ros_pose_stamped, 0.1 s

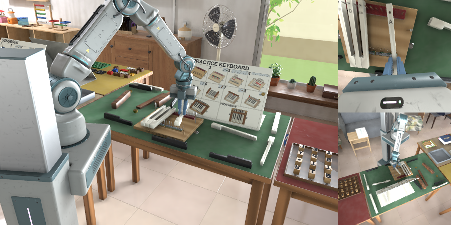R 406 -391 883, -1 0 -100, -18 -98 0, 11. Base. Camera -759 -412 1431, 90 6 -43, 8 -100 2
pose: {position: {x: 0.4055, y: -0.3909, z: 0.8826}, orientation: {x: -0.996, y: 0.091, z: 0.003, w: 0.001}}
gripper: {position: 0.0106}
base: {forward: 0.0000, left: 0.0000, turn_left: 0.000}

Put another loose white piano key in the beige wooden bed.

pose: {position: {x: 0.4280, y: -0.3671, z: 0.8725}, orientation: {x: -0.984, y: 0.177, z: 0.003, w: 0.001}}
gripper: {position: 0.0000}
base: {forward: 0.0002, left: 0.0000, turn_left: 0.000}
